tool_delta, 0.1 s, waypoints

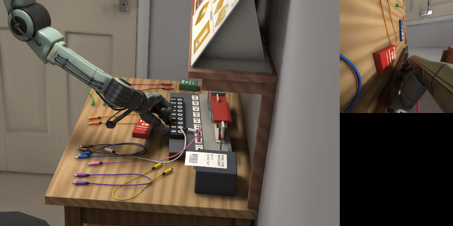R 44 833 1608, 74 67 0, 1 0 100, 23, tips 21 27 129, 22 86 131, 8 53 90, -13 48 80. Camera 866, 2 44 90, 100 -5 0

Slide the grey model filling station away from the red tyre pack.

R507500489500500499502t496499501i500500499m500500500r500500500
